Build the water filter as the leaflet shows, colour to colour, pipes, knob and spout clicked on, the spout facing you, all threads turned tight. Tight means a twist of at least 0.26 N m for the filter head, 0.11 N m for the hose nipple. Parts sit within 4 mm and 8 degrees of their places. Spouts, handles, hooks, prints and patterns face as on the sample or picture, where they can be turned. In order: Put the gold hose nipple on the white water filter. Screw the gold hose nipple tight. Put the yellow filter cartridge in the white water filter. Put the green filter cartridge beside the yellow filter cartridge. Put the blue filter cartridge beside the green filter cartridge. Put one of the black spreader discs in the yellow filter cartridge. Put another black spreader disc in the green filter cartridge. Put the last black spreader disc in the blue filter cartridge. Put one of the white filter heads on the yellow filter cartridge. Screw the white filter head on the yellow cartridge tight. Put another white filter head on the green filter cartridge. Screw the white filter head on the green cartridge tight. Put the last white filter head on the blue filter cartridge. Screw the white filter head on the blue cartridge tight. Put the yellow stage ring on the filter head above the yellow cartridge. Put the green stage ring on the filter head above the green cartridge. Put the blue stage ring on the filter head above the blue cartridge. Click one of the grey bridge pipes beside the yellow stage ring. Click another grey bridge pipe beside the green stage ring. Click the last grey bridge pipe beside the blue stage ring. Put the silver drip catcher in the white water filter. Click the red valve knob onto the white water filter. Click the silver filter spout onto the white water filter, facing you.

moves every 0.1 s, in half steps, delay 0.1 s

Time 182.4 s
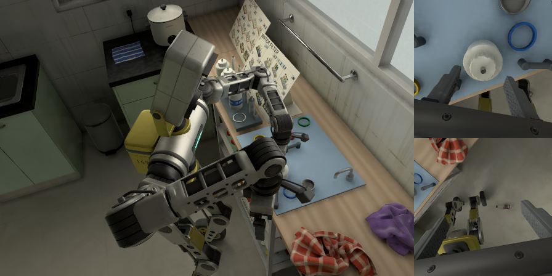C547 R507674344500600500472500404110e440638326 L539764451500600500464500407066e527710522

L501502502
L500512500
L498524501
L500540500e498506501
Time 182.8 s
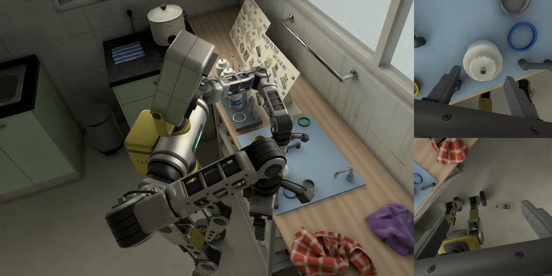C547 R507674344500600500472500404110e440638326 L539765451500600500464500407066e527711522

L500550500e498512497
L500544500
L499530498
L500514500
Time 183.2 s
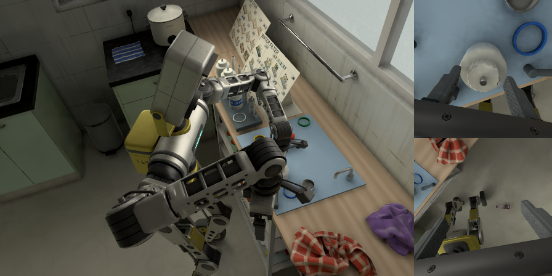C547 R507674344500600500472500404110e440638326 L539774451500600500464500407066e526713521

L500504500
hold
L500500500500500500475
hold
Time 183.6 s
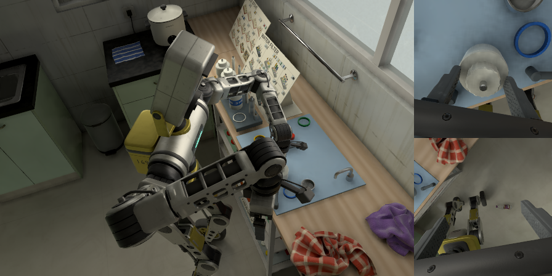C547 R507674344500600500472500404110e440638326 L539776451500600500464500407066e526714521

hold
hold
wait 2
L500488500500498500500
L500476504500494500500
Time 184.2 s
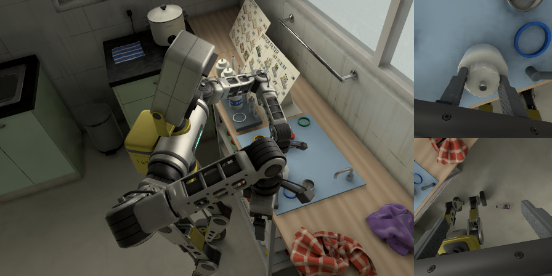C547 R507674344500600500472500404110e440638326 L539776451500600500464500407046e526714521

L505460518500488500500
L510448533500480500500
L514444557500472500500
L516446576500468500500
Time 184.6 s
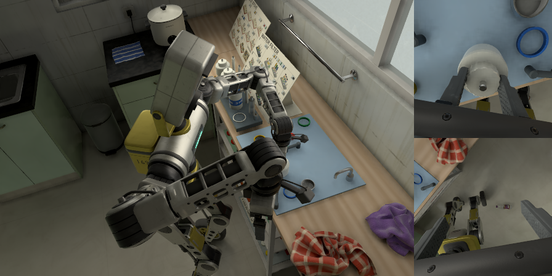C547 R507674344500600500472500404110e440638326 L541766456500600500475500403046e523709528

L515450591500464500500
L512454597500462500500
L507456600500462500500
L501456603501462502500
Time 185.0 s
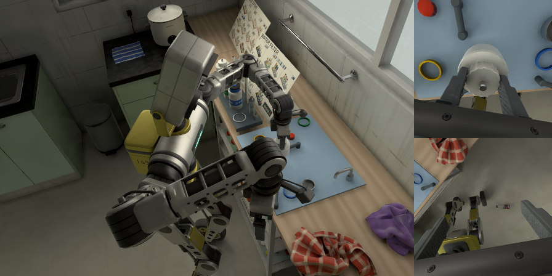C547 R507674344500600500472500404110e440638326 L544756476501600499503499400046e510701543

L494456602501462502500
L490456603500462500500
L484456601500464500500
L479456600501464502500
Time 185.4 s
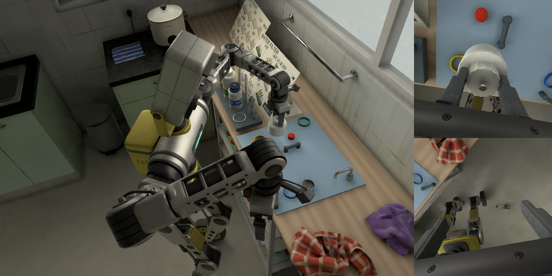C547 R507674344500600500472500404110e440638326 L542746498500600499531499405046e492693554

L473456598501464502500
L468456597502462499500
L462458595502462499500e413484513
L457458594500464500500e412488507
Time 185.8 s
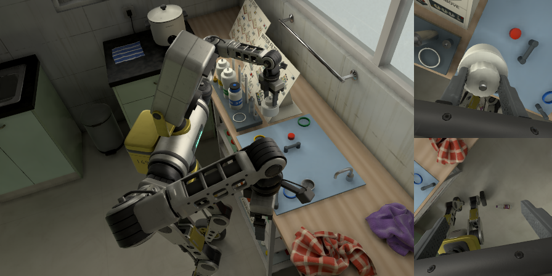C547 R507674344500600500472500404110e440638326 L536736520501600500556500417046e473687558

L453458591500464500500e413486501
L447456588501462502500e422488496
L442458584501462502500e423484491
L437462582501464502500e424470484
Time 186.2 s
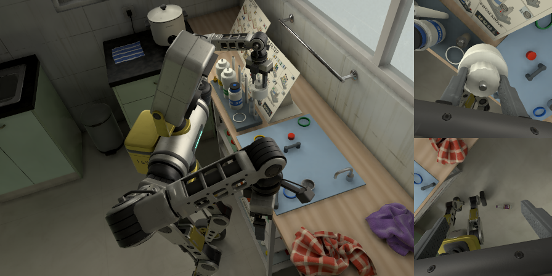C547 R507674344500600500472500404110e440638326 L526727539501600500577499436046e455684557

L432466578500464500500e418470478
L429476573500464500500e426480476
L431494565501466502500e436494477
L439514554501470502500
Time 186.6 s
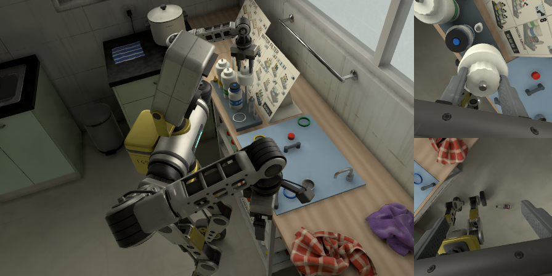C547 R507674344500600500472500404110e440638326 L511721556500600500592500460046e438680553

L456532539500478500500
L470542524500486500500
L485538511500492500500
L495530503
